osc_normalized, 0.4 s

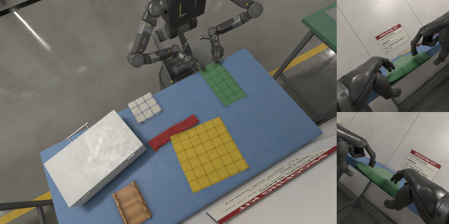R 370 -75 845, 64 31 -70, 68 21 71, 60, tips 15 10 125, 24 84 125, 7 85 126, -10 40 66, -21 39 59. L 373 57 846, 64 -32 -70, -67 22 -71, 60, tips 15 -9 124, 24 -84 125, 6 -84 125, -10 -41 66, -22 -40 59. Base. Camera 1008 -604 2019, -36 13 -92, 48 87 -6

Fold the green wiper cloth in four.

[0.009, 0.001, -0.005, 0.000, 0.000, 0.000, -0.25, 0.000, 0.000, 0.000, 0.000, 0.000, 0.000, 0.000, 0.000, 0.000, 0.000, 0.000, 0.000, 0.000, 0.000, 0.000, 0.006, 0.000, -0.004, 0.000, 0.000, 0.000, -0.25, 0.000, 0.000, 0.000, 0.000, 0.000, 0.000, 0.000, 0.000, 0.000, 0.000, 0.000, 0.000, 0.000, 0.000, 0.000, 0.000, 0.000, 0.000]
